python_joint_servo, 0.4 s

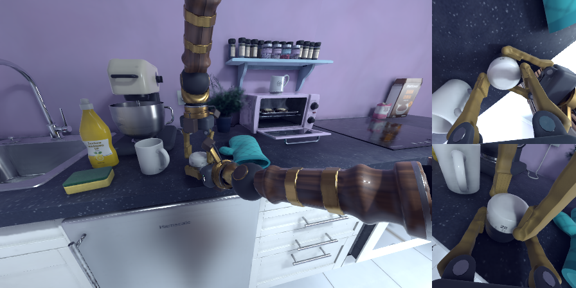R joints 66 -15 71 56 129 -9 -51, 466 317 19, 32 90 -30, 94 -34 -1, 60. L joints 123 -14 -28 102 55 -39 140, 467 318 60, 0 1 -100, 20 -98 -1, 60. Torso joints 476. Camera 167 52 257, 77 52 -38, 56 -83 -1
right.servo_j([1.144, -0.258, 1.245, 0.972, 2.250, -0.151, -0.890])
right.gripper.move(0.060)
left.servo_j([2.145, -0.252, -0.495, 1.775, 0.958, -0.678, 2.436])
left.gripper.move(0.060)
torso.move(0.476)

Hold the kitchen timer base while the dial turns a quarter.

right.servo_j([1.131, -0.256, 1.267, 0.964, 2.220, -0.132, -0.891])
right.gripper.move(0.046)
left.servo_j([2.201, -0.116, -0.351, 1.771, 0.692, -0.559, 1.740])
left.gripper.move(0.051)
